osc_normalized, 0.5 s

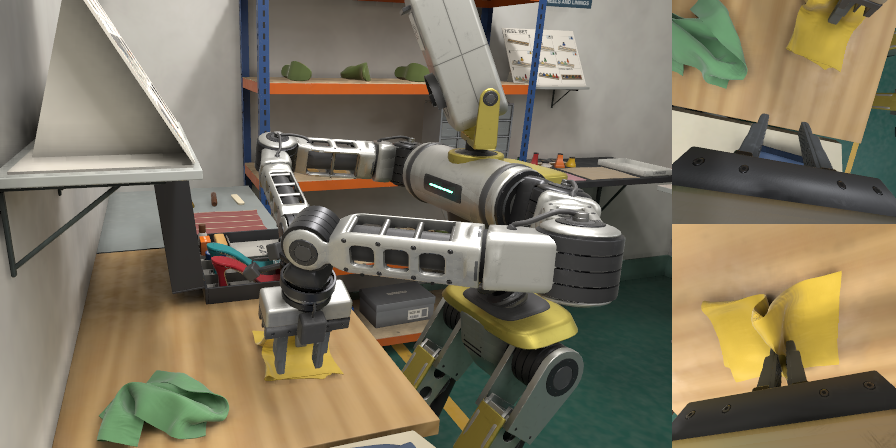R 386 -21 27, -1 0 -100, -12 -99 0, 9. L 471 198 123, -3 -29 -96, -99 10 0, 43. Base. Camera 710 824 531, -40 -87 -30, -91 41 2

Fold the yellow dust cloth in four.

[0.000, -0.001, 0.048, 0.000, 0.000, 0.000, 0.91, 0.000, 0.000, 0.000, 0.000, 0.000, 0.000, 0.23, 0.000, 0.000, 0.000]
